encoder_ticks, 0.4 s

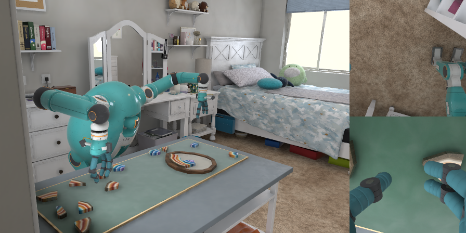R joints 102 122 -79 95 -72 85 80, 387 -585 86, -2 0 -100, -14 99 0, 36, tips 0 -27 145, 12 26 146, -12 26 146. L joints 58 106 -16 112 -73 95 -57, 428 406 110, 0 0 -100, 0 -100 0, 126, tips 0 75 145, 12 -74 147, -12 -74 147. Torso joints 342. Base. Camera 1045 -1391 575, -40 88 -25, 91 42 2
3207,3431,1145,3124,1234,3018,2953,36,0,-27,145,12,26,146,-12,26,146,2709,3259,1870,3318,1220,3128,1398,126,0,75,145,12,-74,147,-12,-74,147,342,0,0,2048

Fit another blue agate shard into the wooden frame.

3139,3407,1117,2852,1282,3011,3031,36,0,-27,146,12,26,146,-12,26,146,2710,3257,1870,3317,1218,3130,1399,126,0,75,145,12,-74,147,-12,-74,147,342,0,0,2048
